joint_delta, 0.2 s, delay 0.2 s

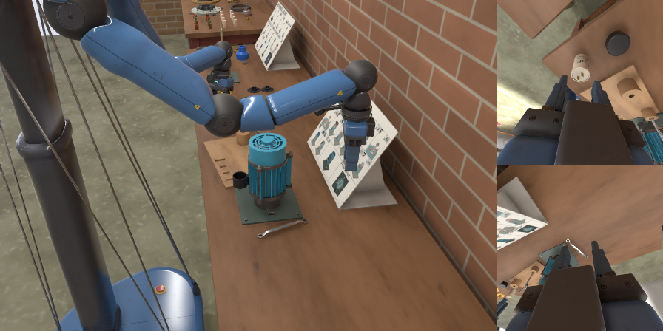R joints 0 41 68 0 -109 15, 659 -216 283, 0 0 -100, -26 -97 0, 43. L joints 46 20 70 0 -101 2, 381 521 101, -14 -15 -98, 73 -68 0, 48. Torso joints 784. Base. Camera 284 -1138 906, 11 83 -55, 99 -14 -2

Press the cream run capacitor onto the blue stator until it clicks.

L500508444500543495500 B500500500
